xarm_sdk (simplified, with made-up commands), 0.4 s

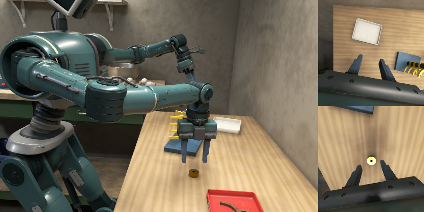R 522 -141 59, 0 1 -100, 97 26 1, 54. L 487 340 194, 43 -6 -90, -12 -99 0, 48. Base. Camera 539 -948 441, -16 95 -27, 98 17 4
right.set_servo_cartesian([522.5, -140.6, 59.0, 179.7, -0.2, 105.0])
right.set_gripper_position(415)
left.set_servo_cartesian([487.2, 339.6, 194.4, 179.8, -25.5, -7.0])
left.set_gripper_position(371)
base.move(0.0, 0.0, 0.0)

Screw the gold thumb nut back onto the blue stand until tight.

right.set_servo_cartesian([523.2, -140.2, 55.2, 179.8, 0.0, 104.1])
left.set_servo_cartesian([487.3, 339.7, 194.3, 179.8, -25.5, -7.0])
base.move(-0.2, -0.1, 0.0)
